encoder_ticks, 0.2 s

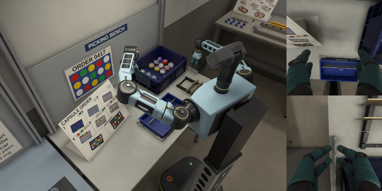R joints 72 46 -71 51 -103 87 78, 579 -426 86, 0 0 -100, -27 96 0, 12, tips 19 -14 131, 19 15 131, -19 15 131, -19 -15 131. L joints 105 38 -98 78 -78 93 -31, 550 205 250, 0 0 -100, 32 -95 0, 112, tips 18 66 131, 19 -66 131, -19 -66 131, -19 66 131. Torso joints 761. Base. Camera -332 703 1160, 58 -38 -72, -55 -83 0
2864,2574,1244,2631,871,3033,2934,12,19,-14,131,19,15,131,-19,15,131,-19,-15,131,3248,2476,928,2941,1158,3108,1696,112,18,66,131,19,-66,131,-19,-66,131,-19,66,131,761,0,0,2048

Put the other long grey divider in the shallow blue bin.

2855,2577,1243,2638,871,3025,2937,13,19,-14,131,19,15,131,-19,15,131,-19,-15,131,3248,2476,928,2941,1157,3108,1696,112,19,66,131,19,-66,131,-19,-65,131,-19,66,131,761,0,0,2048
